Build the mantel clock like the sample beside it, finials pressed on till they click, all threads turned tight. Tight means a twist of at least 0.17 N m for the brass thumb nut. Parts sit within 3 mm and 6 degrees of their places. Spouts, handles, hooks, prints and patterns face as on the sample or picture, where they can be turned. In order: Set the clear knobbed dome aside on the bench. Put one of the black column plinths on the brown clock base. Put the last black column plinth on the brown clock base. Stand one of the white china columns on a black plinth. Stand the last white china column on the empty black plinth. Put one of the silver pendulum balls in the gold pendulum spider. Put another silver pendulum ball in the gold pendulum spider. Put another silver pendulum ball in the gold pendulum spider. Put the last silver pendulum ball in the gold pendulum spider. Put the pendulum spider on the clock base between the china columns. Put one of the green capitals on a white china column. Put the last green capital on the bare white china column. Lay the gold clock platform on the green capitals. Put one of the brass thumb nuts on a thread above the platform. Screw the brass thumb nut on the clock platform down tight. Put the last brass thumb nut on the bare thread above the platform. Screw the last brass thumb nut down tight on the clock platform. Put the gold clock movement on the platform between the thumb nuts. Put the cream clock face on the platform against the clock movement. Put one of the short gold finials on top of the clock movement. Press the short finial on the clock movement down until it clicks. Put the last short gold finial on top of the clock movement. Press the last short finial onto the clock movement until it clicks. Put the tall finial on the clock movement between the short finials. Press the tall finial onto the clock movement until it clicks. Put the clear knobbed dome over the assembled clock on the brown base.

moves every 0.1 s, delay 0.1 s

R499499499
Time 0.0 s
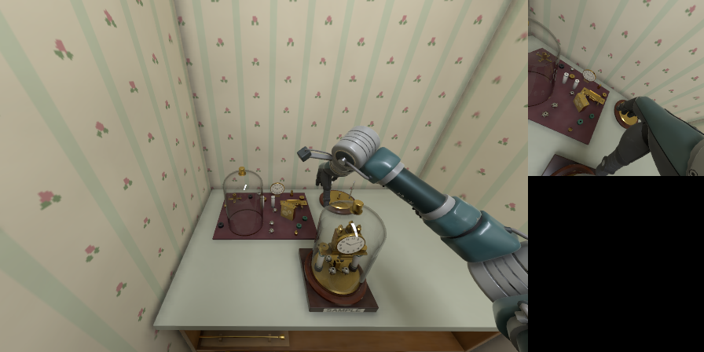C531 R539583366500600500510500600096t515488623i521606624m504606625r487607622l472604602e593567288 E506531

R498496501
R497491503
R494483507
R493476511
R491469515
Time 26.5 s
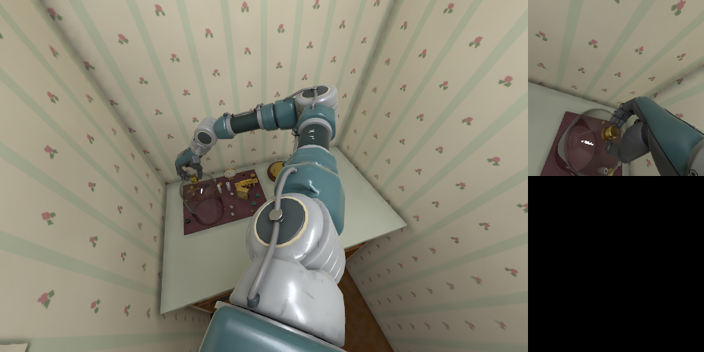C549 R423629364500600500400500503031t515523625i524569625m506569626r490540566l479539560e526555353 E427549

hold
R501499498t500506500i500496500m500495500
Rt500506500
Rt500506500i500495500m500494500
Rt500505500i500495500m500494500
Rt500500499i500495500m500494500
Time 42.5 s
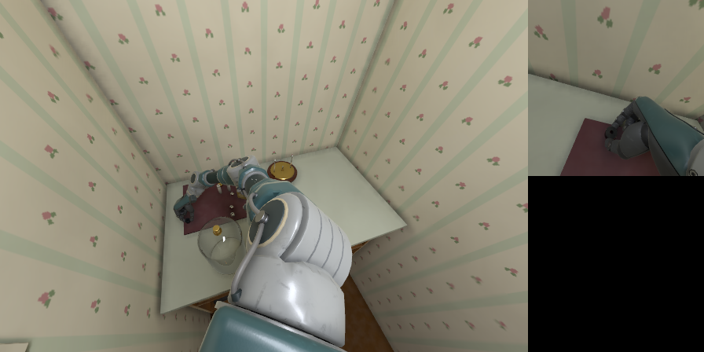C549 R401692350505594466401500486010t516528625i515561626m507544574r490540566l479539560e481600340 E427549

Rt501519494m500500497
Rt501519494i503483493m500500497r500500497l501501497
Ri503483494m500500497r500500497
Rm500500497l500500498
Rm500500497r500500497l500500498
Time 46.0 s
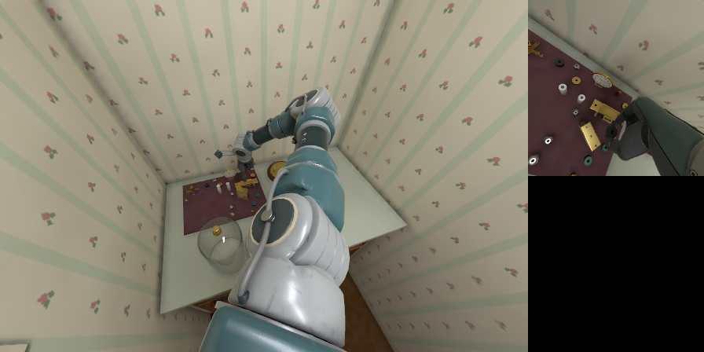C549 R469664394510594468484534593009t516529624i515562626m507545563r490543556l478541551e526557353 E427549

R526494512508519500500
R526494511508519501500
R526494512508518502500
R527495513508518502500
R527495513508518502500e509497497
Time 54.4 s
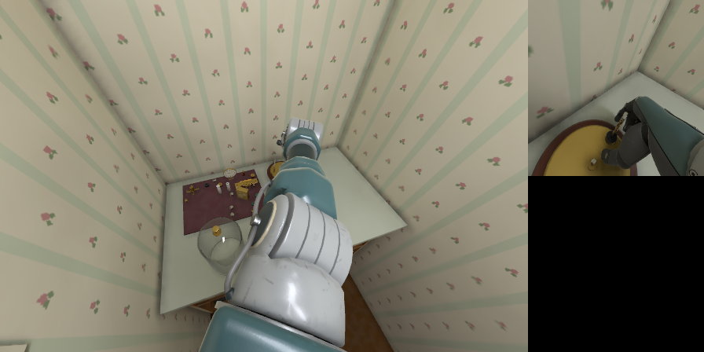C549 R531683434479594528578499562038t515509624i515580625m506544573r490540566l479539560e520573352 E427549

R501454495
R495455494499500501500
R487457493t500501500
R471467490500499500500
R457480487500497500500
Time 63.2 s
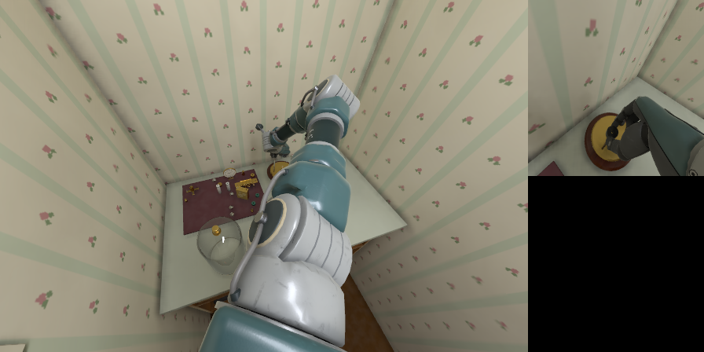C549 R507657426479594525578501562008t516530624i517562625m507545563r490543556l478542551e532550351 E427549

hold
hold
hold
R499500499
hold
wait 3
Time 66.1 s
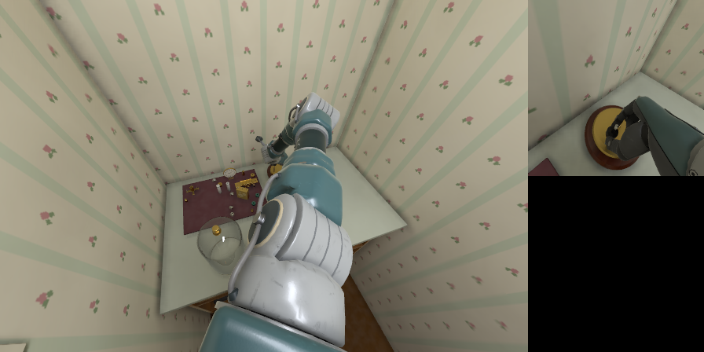C549 R507673425480594527578499562008t517530624i517562625m507545563r490543556l478542551e524561353 E427549

R501527499
R500523500
R501517499
R501510500
hold
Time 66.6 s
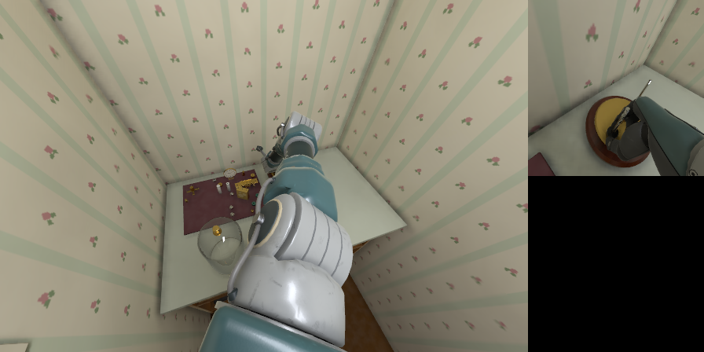C549 R507687425480594527578499562008t516530624i516562625m507545563r490543556l478542551e517573353 E427549

hold
hold
R500499499
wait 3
Rt502514496i501487496
Rt501506499i500495499
Rt500499500i500501500
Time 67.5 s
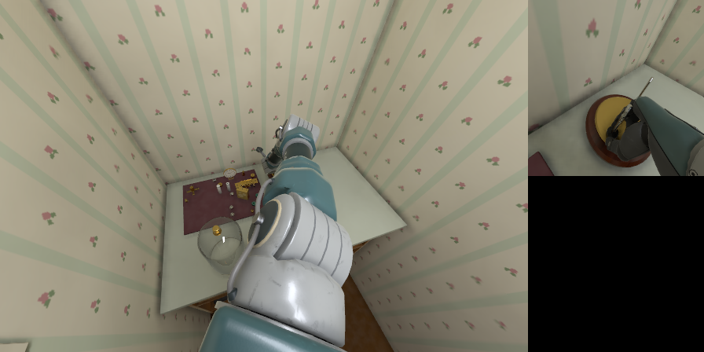C549 R507688425480594527578499562008t516530624i516561625m507545563r490543556l478542551e516574353 E427549

Rt500499500
Rt500499500i500502500
Rt500499500i500502500
Rt500497500i500504500
Rt501496500
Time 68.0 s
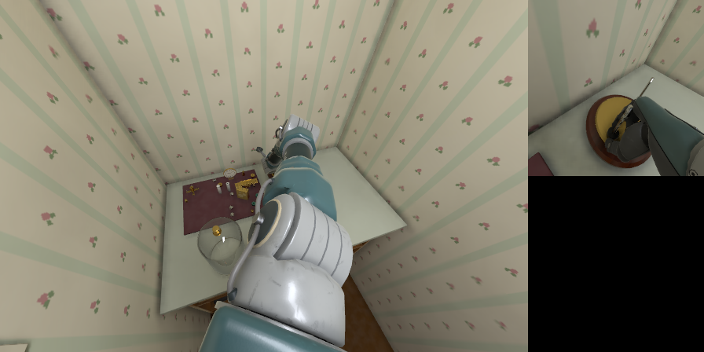C549 R507688425480594527578499562012t516527624i516564625m507545563r490543556l478542551e516574353 E427549

Rt500498500i500504500m500499503r500499502l500499501
Rm500499506r500500504l501498505
Rt499500500i499502500r500499505l500499504
Rm500500506r500497505l501498504
Ri499501500m500500506r500497504l500499504
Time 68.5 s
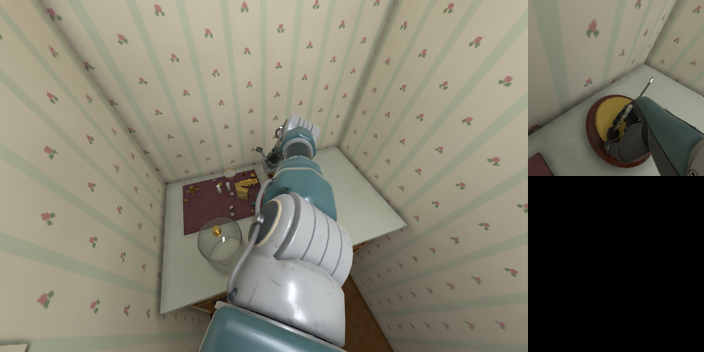C549 R507688425480594527578499562017t516524624i516568625m507543568r490543560l478540554e516574353 E427549

Rm500500502r500498503l501499504
Rm499500502r500500502
Rm499500502r500500502
Rl500500501
R501499497r500500502
R502499497
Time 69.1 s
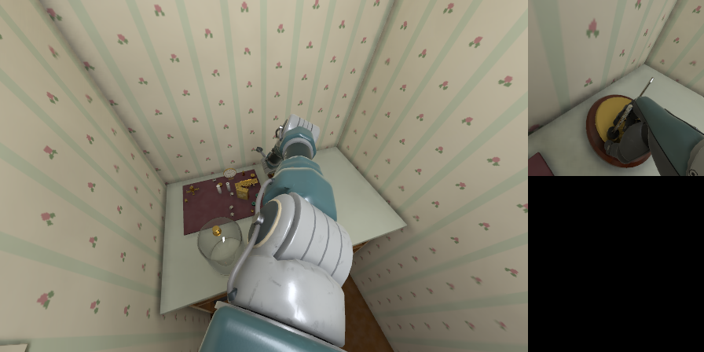C549 R507688425480594527578499562018t515524624i515570625m506543574r490540565l479539559e516574353 E427549

hold
hold
hold
R500491498t500495500i500505500
R500482498t500493500i500507500
R501470499
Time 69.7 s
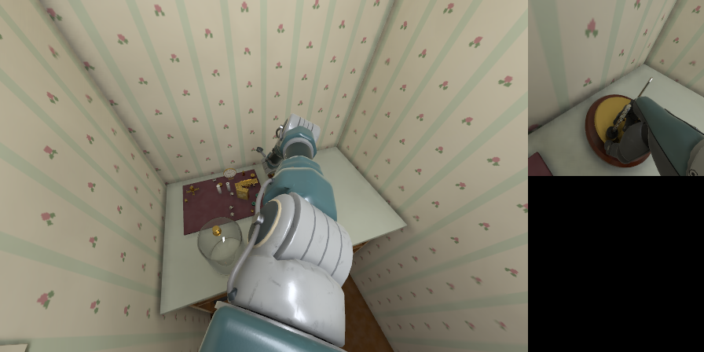C549 R507687425480594527578499562019t515523624i515571625m506543574r490540566l479539559e517573353 E427549

R501462498
R500455498500500501500
R499454496
R493454494
R487458491500498500500
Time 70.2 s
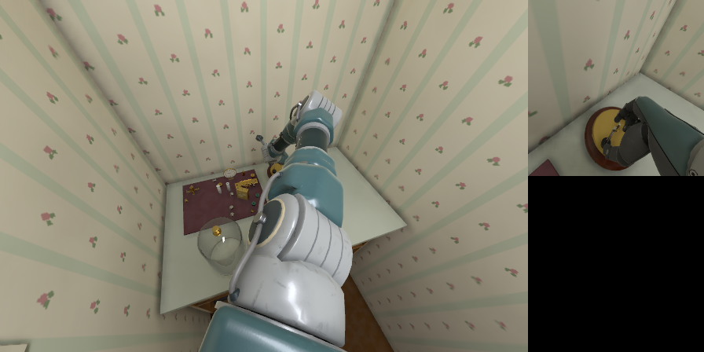C549 R507668425479594527578499562028t515517624i515577625m506543574r490540566l479539559e527557353 E427549

R479473488500492501500
R474489486500485501500
R473500487500481502500
R477502489500480502500
R480503489499480502500
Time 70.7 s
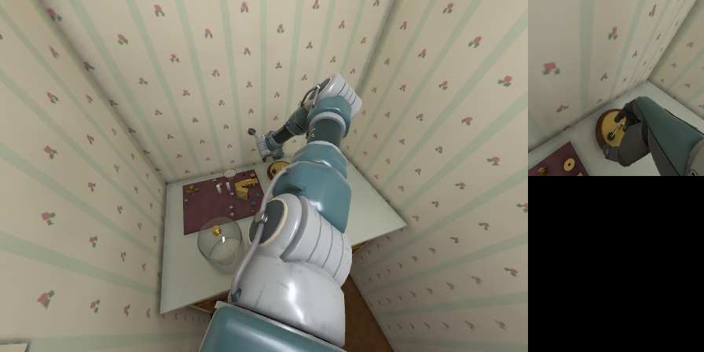C549 R496656420474594523566500575028t515517624i515577625m506543574r490540566l479539559e533549351 E427549

R481503489498480502500
R481504490497481502500
R482504491497481502500
R482505492497480502500
R483505492498480502500
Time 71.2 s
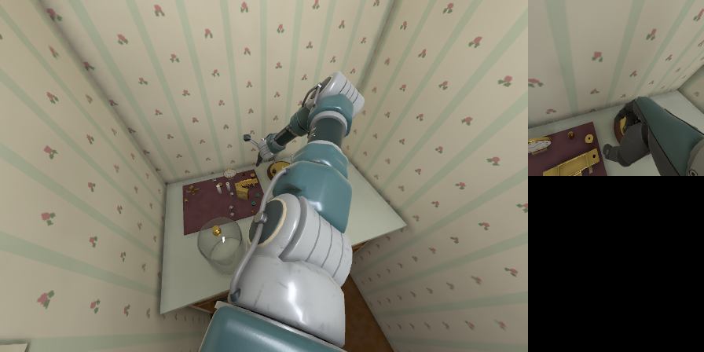C549 R486658415465593509537505593028t515517624i515577625m506543574r490540566l479539559e533548351 E427549

R483504492498481502500
R483504492498481501500
R483504493498481501500
R482504492498481501500
R485504493498484501500
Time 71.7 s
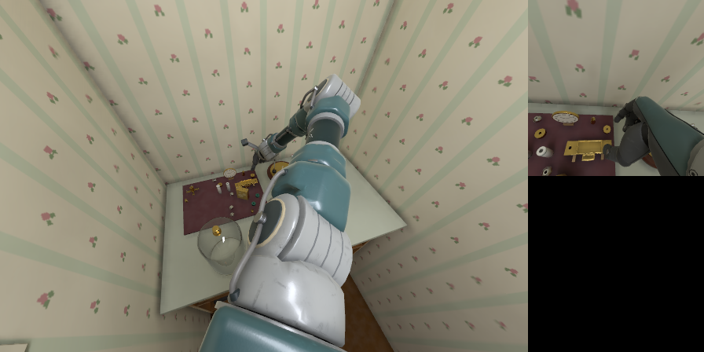C549 R477661410463593492503509599028t515517624i515577625m506543574r490540566l479539559e532550351 E427549

R488503494499487501500
R489502495499488501500
R487502495500487501500
R484504493500484502500
R482505492500482503500
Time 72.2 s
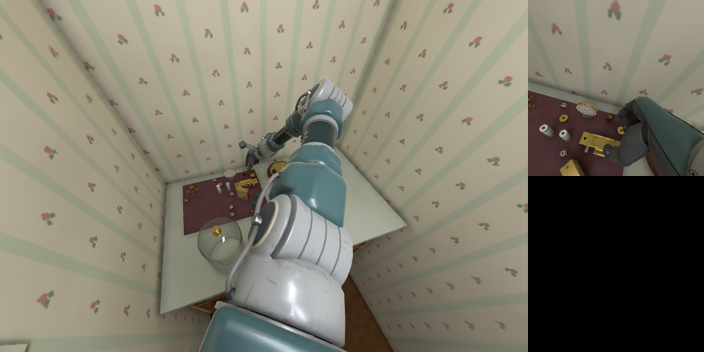C549 R470663408465592481478511597028t515517624i515577625m506543574r490540566l479539559e529553352 E427549

R482507490501481504500
R482507490502482505500
R481506490503482506500
R481507490503482507500e493526499
R479508489502481507500
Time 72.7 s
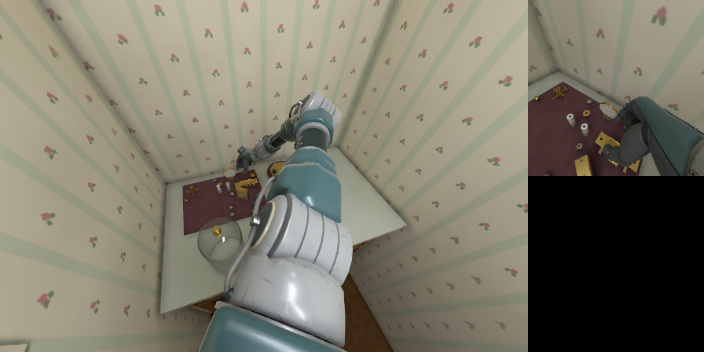C549 R461667403466590472448507585028t515517624i515577625m506543574r490540566l479539559e525560353 E427549

R479511487500482506500
R474510487500485505500
R475509487500490502500
R479507488500495501500
R486505491
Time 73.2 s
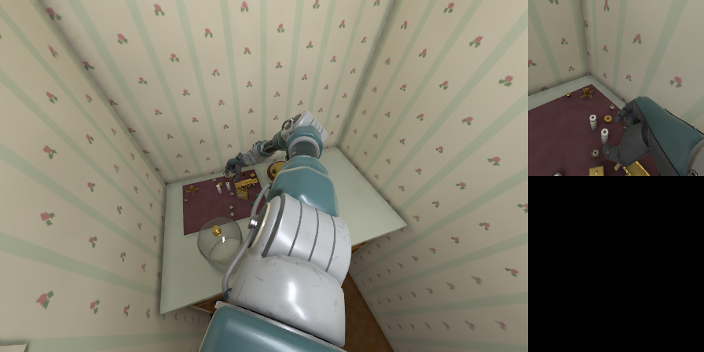C549 R449672397467587463426500567028t515517624i515577625m506543574r490540566l479539559e520573352 E427549

R494503494
R499499498500500500500
R501498499
hold
R501501499t500506500i500495500
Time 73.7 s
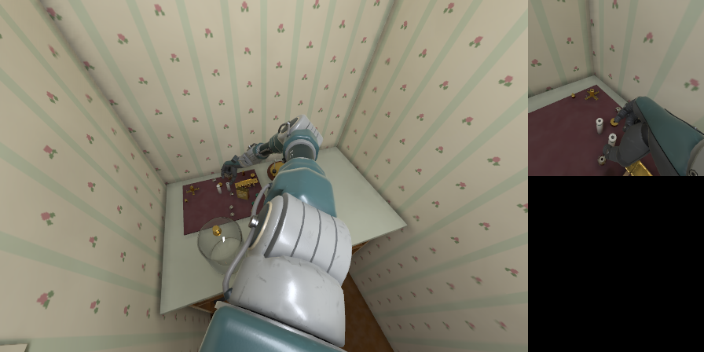C549 R445673395467587462425500566028t515517624i515577625m506543574r490540566l479539559e518575352 E427549

R501505499
R502511499
R502515500t500504500i500496500
R501516500t500503500i500496500
R500514499t500499500i500499500
